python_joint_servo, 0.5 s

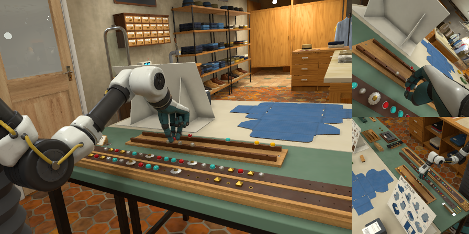R joints 18 7 98 7 -78 -1, 538 -265 63, 3 0 -100, 100 3 3, 7, tips 15 34 124, 24 56 125, 6 58 125, -10 42 59, -22 41 53. Torso joints 418. Base. Camera -109 -705 343, 81 53 -27, 52 -85 -10
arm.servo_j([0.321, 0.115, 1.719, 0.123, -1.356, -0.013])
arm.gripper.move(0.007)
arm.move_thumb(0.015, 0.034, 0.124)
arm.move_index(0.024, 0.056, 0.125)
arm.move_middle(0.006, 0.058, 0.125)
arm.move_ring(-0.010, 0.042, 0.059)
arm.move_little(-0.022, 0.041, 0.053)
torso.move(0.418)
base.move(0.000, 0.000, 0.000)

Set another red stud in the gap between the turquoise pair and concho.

arm.servo_j([-0.044, 0.454, 2.074, 0.380, -1.325, 0.166])
arm.gripper.move(0.000)
arm.move_thumb(0.016, 0.042, 0.122)
arm.move_index(0.023, 0.053, 0.124)
arm.move_middle(0.006, 0.054, 0.124)
arm.move_ring(-0.010, 0.042, 0.057)
